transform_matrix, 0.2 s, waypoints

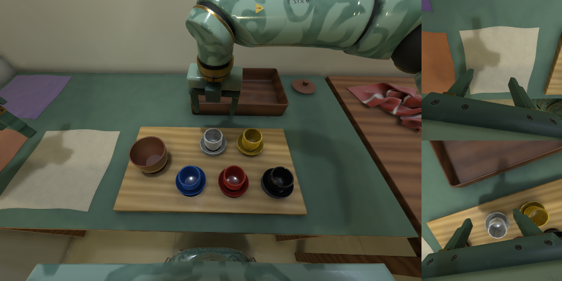R 506 -10 123, 12 -1 -99, -11 -99 0, 85. L 425 456 143, 1 0 -100, -27 -96 0, 73. Base. Head 0 56. Camera 192 0 438, 56 0 -83, 0 -100 0
right matrix: 0.987 -0.113 0.117 0.506 -0.112 -0.994 -0.013 -0.010 0.118 0.000 -0.993 0.123; gripper: 0.085
left matrix: 0.964 -0.267 0.010 0.425 -0.267 -0.964 -0.001 0.456 0.010 -0.001 -1.000 0.143; gripper: 0.073
base: 0.000 0.000 0.000
head: 0.000 0.978

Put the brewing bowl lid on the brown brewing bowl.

right matrix: 0.970 -0.165 0.177 0.562 -0.160 -0.986 -0.041 -0.092 0.181 0.012 -0.983 0.123; gripper: 0.077
left matrix: 0.964 -0.267 0.010 0.425 -0.267 -0.964 0.000 0.456 0.009 -0.002 -1.000 0.143
